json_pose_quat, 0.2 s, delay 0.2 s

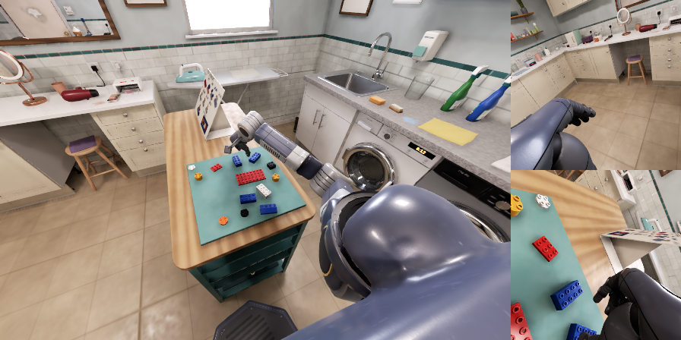R 635 -329 102, 5 -32 -95, 98 21 -1, 29, tips 15 16 124, 16 77 125, 6 44 74, -10 40 66, -21 39 59. L 233 389 245, 35 -17 -92, -79 -58 -19, 96, tips 15 12 123, 21 -106 124, 4 -106 125, -13 -107 122, -28 -104 102. Base. Head -33 45. Camera 100 -45 592, 59 -39 -71, -55 -84 0
{"right": {"position": [0.635, -0.329, 0.102], "rotation": [0.124, 0.621, 0.767, -0.110], "gripper": 0.029, "thumb": [0.015, 0.016, 0.124], "index": [0.016, 0.077, 0.125], "middle": [0.006, 0.044, 0.074], "ring": [-0.010, 0.040, 0.066], "little": [-0.021, 0.039, 0.059]}, "left": {"position": [0.233, 0.389, 0.245], "rotation": [0.005, -0.866, 0.458, -0.200], "gripper": 0.096, "thumb": [0.015, 0.012, 0.123], "index": [0.021, -0.106, 0.124], "middle": [0.004, -0.106, 0.125], "ring": [-0.013, -0.107, 0.122], "little": [-0.028, -0.104, 0.102]}, "base": [0.000, 0.000, 0.000], "head": [-0.580, 0.791]}

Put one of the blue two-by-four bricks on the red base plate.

{"right": {"position": [0.641, -0.380, 0.072], "rotation": [0.173, 0.543, 0.813, -0.117], "middle": [0.006, 0.043, 0.074], "little": [-0.022, 0.039, 0.059]}, "left": {"position": [0.233, 0.390, 0.245]}}
